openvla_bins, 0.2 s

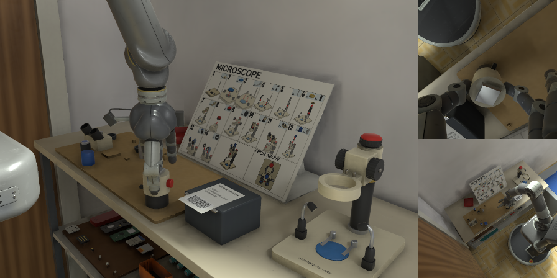R -118 83 940, 0 93 37, -2 -37 93, 51, tips 0 -38 175, 30 106 171, 0 36 178, -30 102 173. Base. Camera 473, 1 -94 -34

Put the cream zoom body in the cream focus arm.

128 125 127 128 128 128 61 128 128 128 128 126 129 128 128 128 128 125 129 128 128 128
